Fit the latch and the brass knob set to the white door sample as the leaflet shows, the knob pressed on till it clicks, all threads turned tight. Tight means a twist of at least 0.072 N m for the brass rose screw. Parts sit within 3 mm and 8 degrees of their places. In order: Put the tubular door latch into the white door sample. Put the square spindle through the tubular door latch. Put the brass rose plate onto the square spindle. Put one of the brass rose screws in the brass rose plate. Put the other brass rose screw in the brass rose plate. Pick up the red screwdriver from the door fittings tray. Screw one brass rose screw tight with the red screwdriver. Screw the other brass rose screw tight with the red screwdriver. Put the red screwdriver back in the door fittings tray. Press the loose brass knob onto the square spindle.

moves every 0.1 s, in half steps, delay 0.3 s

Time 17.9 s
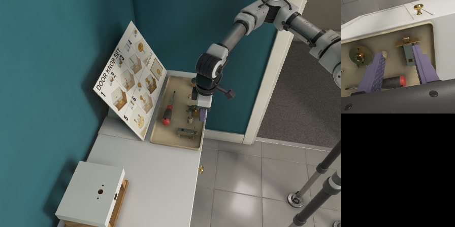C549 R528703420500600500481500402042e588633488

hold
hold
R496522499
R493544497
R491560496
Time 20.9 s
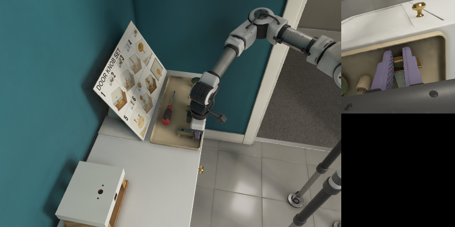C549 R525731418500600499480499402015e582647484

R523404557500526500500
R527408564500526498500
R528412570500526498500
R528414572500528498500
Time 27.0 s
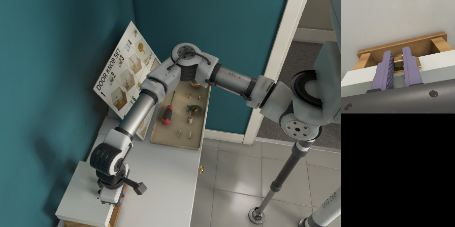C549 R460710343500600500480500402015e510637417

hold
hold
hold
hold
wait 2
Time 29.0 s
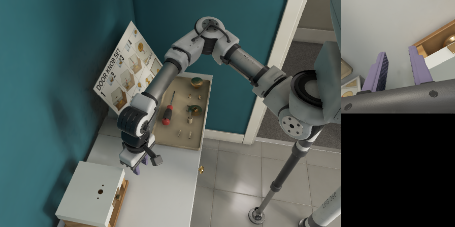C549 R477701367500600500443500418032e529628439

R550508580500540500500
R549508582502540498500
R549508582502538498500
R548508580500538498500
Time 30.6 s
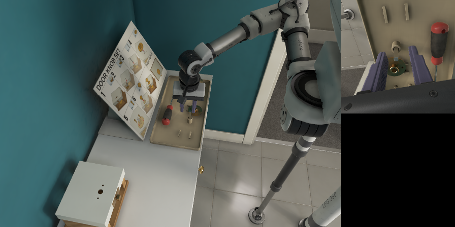C549 R516707431500600500401500513032e598623461

hold
R501520504
R502540508
R502550508
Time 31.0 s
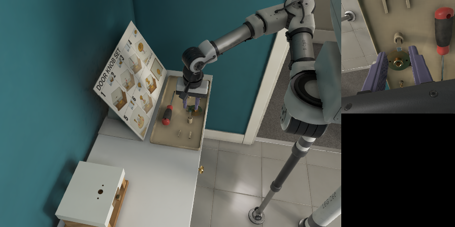C549 R518708434500600500402500518032e601623460

R501544506
R500538502
R500534502
R500522500
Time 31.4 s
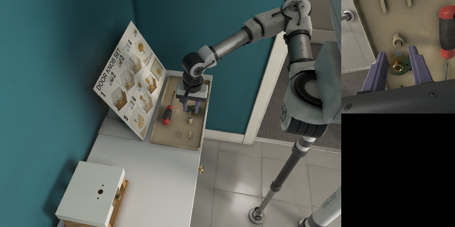C549 R518716436500600500402500518032e600628462

hold
hold
hold
R500498500500500500468
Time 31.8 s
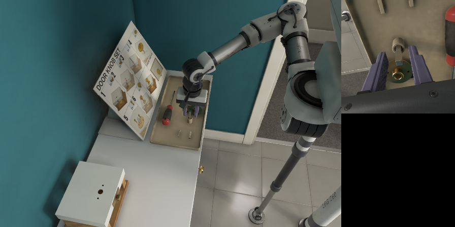C549 R519721436500600500402500518032e599630462

hold
R500500500
hold
hold
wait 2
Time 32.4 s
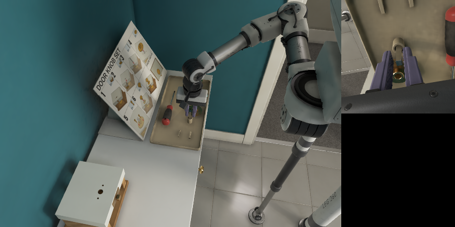C549 R519721436500600500402500518009e599630462

hold
R500474500
R498446498
R489428484
R475428466
R454436444
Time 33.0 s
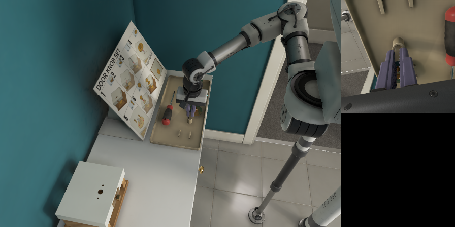C549 R518719436500600500402500518007e599629462

R439448426
R431456416e405510502
R430460414e402516499
R432464411e398504489
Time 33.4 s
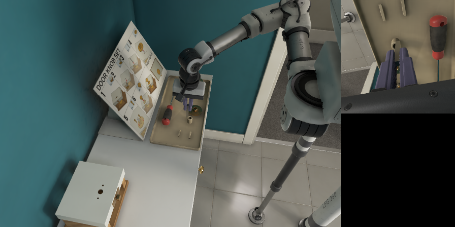C549 R514705430500600500402500518007e595622461

R430468412
R427472410
R427478410
R427478408
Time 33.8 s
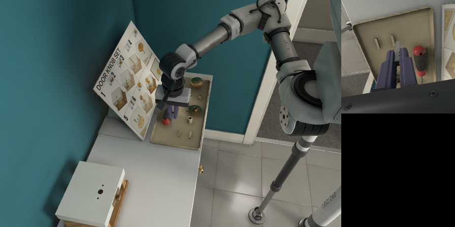C549 R499697412500600500402500518007e575622460

R429478410
R429478410
R427478410
R427478410
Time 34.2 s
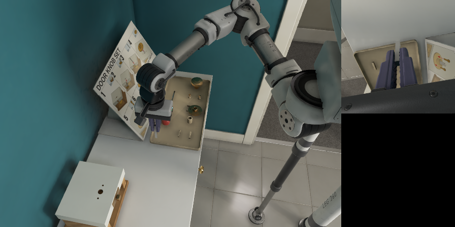C549 R485692394500600500402500518007e552620452

R427480410
R427482410
R427482408
R427484410498500502500
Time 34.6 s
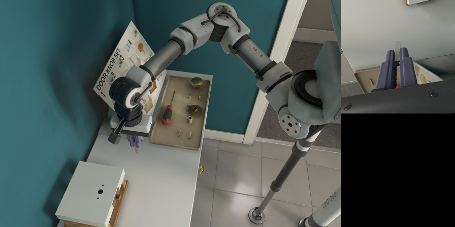C549 R470687375500600500402500518007e533619439

R432486413
R443490430
R457492447
R474496472
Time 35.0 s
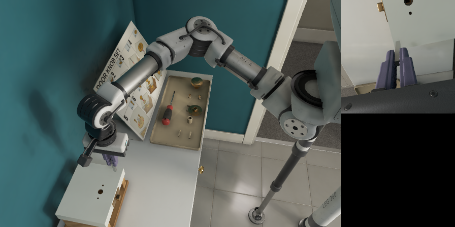C549 R455683357501600500402500518007e518620421

R490498490
hold
hold
hold
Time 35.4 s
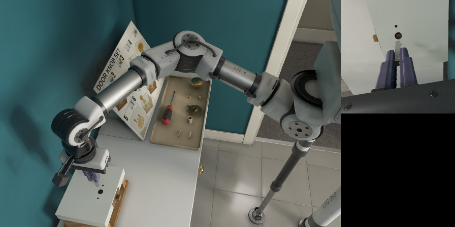C549 R446682345500600500402500518007e510621409

R502514502500502500500
R503530504
R503542504
R502540502
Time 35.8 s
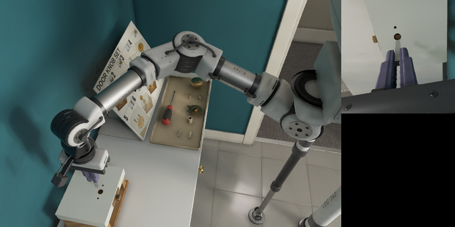C549 R446682345500600500402500518007e510621409

R500534500
R500526500
R500524500
R500522500
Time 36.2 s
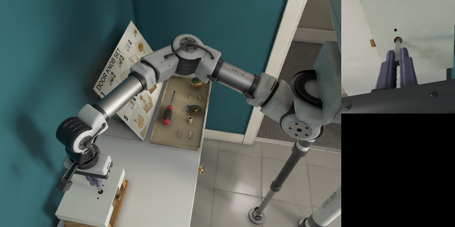C549 R446690346500600500402500519007e510624410

R500514500
hold
R500500500
hold
